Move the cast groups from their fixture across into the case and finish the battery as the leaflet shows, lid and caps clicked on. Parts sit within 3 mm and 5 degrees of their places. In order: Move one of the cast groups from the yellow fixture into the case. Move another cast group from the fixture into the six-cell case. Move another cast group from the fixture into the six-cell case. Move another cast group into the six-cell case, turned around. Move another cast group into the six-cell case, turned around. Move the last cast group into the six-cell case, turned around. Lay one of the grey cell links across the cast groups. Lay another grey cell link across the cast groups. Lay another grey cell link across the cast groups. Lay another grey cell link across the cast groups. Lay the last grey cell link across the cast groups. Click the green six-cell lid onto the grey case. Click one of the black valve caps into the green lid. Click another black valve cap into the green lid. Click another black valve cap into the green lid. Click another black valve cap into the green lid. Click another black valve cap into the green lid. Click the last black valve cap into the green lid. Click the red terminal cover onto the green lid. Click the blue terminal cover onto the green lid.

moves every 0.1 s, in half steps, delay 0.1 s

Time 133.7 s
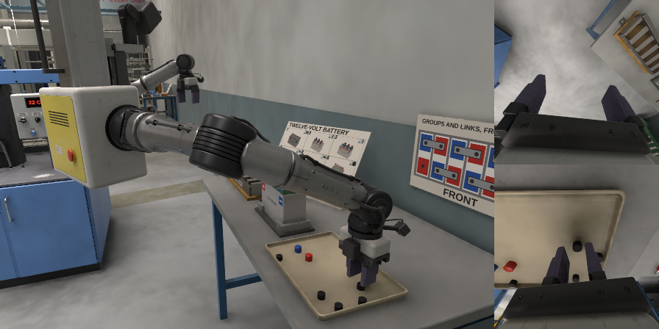C516 R565611407500600500548500412029e493530391 L433529637500600500574500432094e360518635

R502526499
R502524499498500501480
R500516500
hold
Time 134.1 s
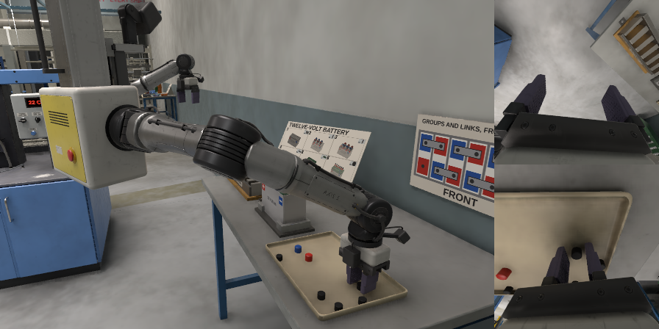C516 R565617407500600500548500412029e495531393 L433529637500600500574500432094e360518635

hold
hold
hold
hold
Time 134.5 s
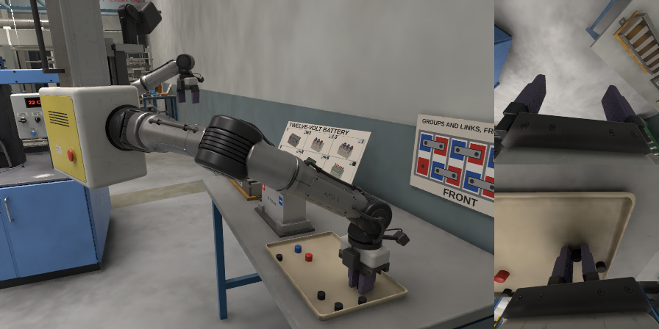C516 R565617407500600500548500412016e495531393 L433529637500600500574500432094e360518635

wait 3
R500498500
R500484500e491504491
R500464500
R500432500
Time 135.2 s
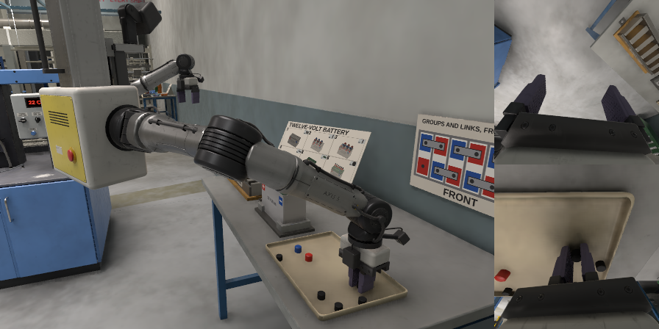C516 R565614407500600500548500412016e493531391 L433529637500600500574500432094e360518635

R501404502
R500386504
R497380513500496500500
R490384530500488500500
